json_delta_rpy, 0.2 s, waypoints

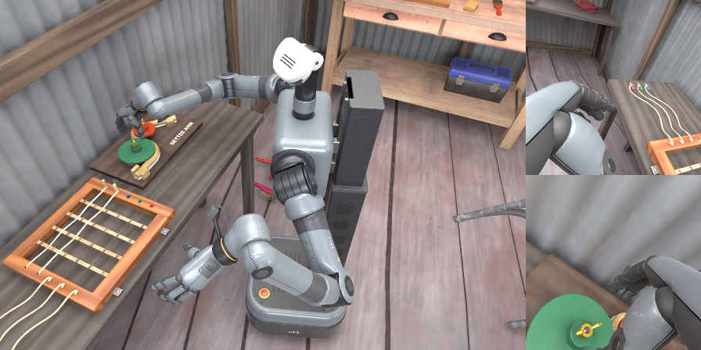R 672 -141 147, 3 -2 -100, 92 -40 3, 78, tips 17 -1 124, 28 94 125, 6 94 125, -13 40 66. L 335 480 276, 70 -35 -63, -35 -93 13, 96, tips 17 13 122, 29 -106 123, 6 -107 125, -18 -107 121. Base. Camera 91 928 1077, 6 -69 -72, -100 -9 1

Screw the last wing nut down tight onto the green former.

{"right": {"position": {"x": -16.2, "y": -35.2, "z": 30.0}, "rotation": {"roll": -2.4, "pitch": -5.6, "yaw": 3.1}, "grip": 0.89, "thumb": {"thumb_x": 0.1, "thumb_y": -3.7, "thumb_z": -0.1}, "index": {"index_x": 0.0, "index_y": 3.1, "index_z": -0.1}, "middle": {"middle_x": 0.0, "middle_y": 3.3, "middle_z": -0.1}, "ring": {"ring_x": -0.2, "ring_y": 0.1, "ring_z": -0.5}}, "left": {"position": {"x": -0.5, "y": -0.7, "z": 0.5}}, "base": {"forward": 0.1, "left": 0.0, "turn_left": 0.0}}
